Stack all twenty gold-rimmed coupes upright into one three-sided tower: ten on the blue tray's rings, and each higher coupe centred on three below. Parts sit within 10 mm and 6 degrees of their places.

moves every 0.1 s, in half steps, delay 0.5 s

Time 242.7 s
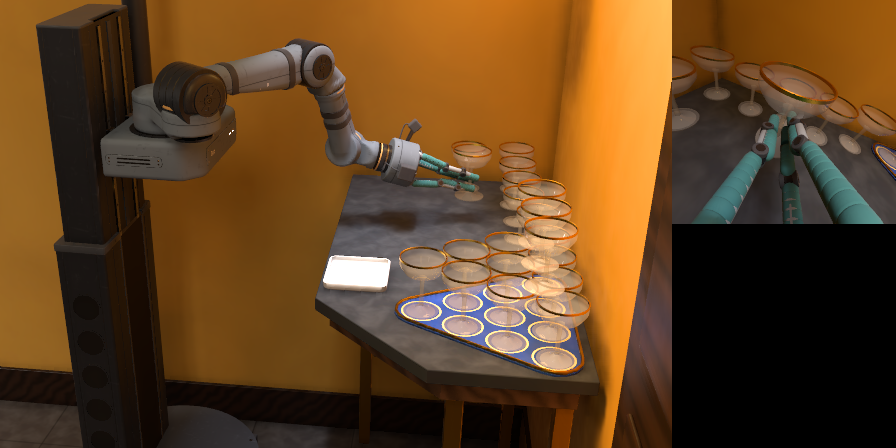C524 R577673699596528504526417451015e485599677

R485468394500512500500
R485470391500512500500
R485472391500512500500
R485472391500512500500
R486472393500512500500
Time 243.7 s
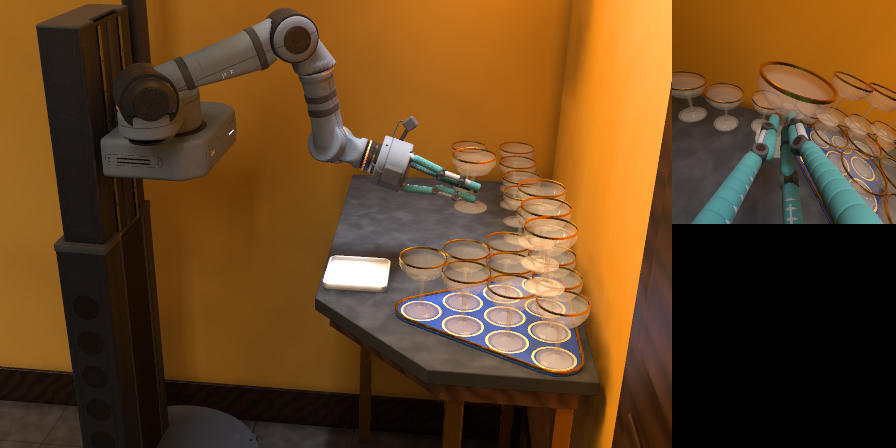C524 R568656641595528483515417446015e478580645

R501494388501512499500
R506498393500510500500
R509500404500510500500
R511500418500508500500
R510502436500506500500
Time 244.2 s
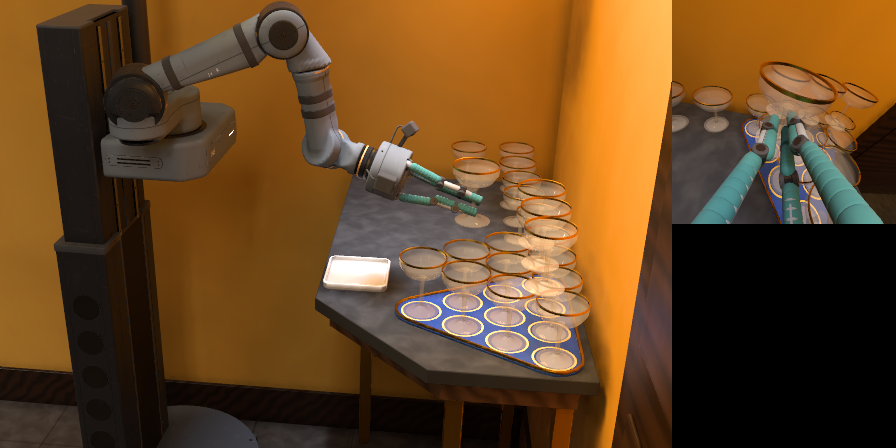C524 R565652611592527473509417446015e476576628

R509502455500504500500
R504500473500504500500
hold
hold
hold
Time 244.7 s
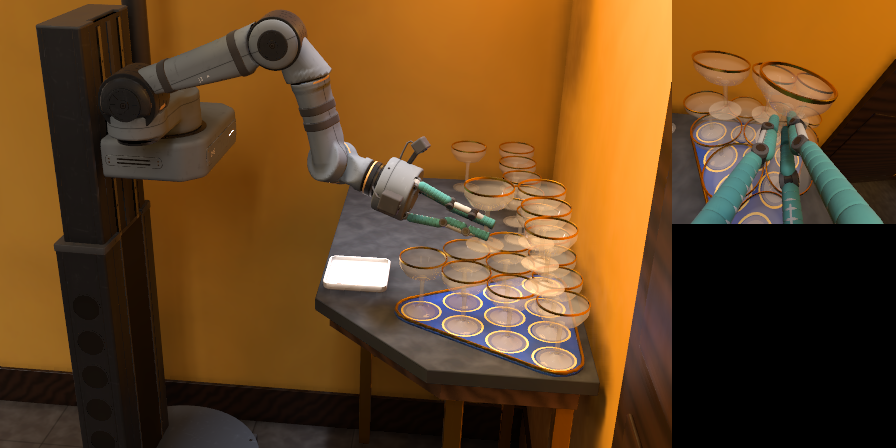C524 R567652585590528466504417444015e476578614

hold
R507506499
R514514497
R514524497
R508530497
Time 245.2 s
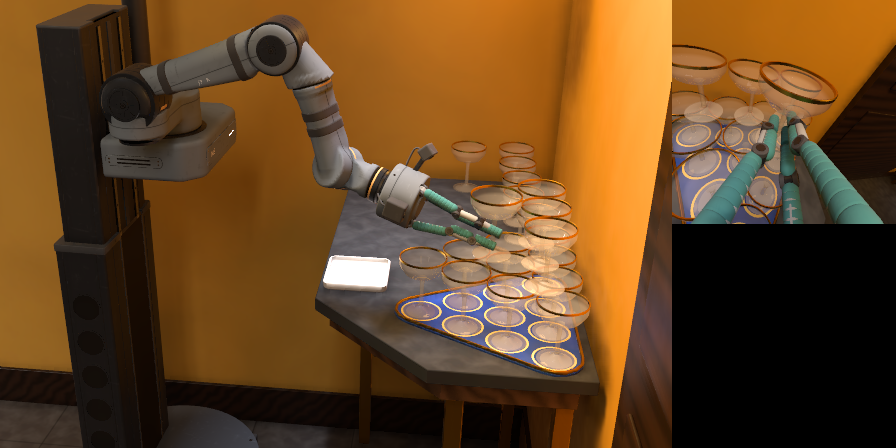C524 R568652580589528464503417444015e476579613

R503528497
R500522500
R500516500
R501512501
R500506500
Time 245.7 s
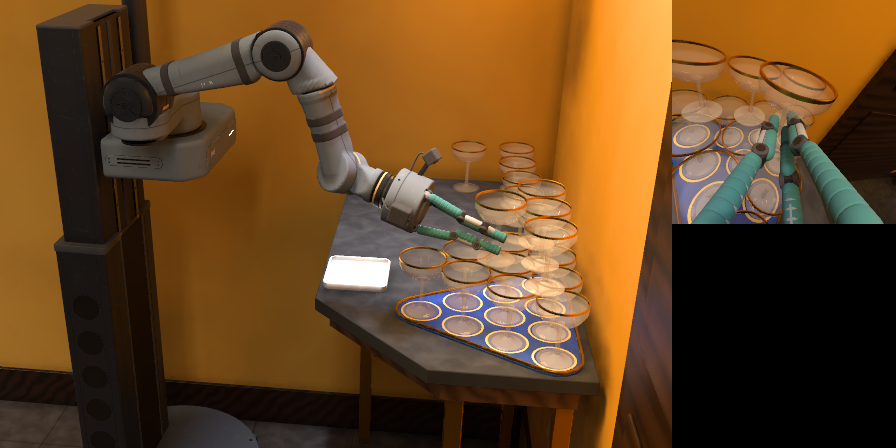C524 R570656579589528464503417444015e479583612

hold
hold
R500504500500500500510
hold
hold
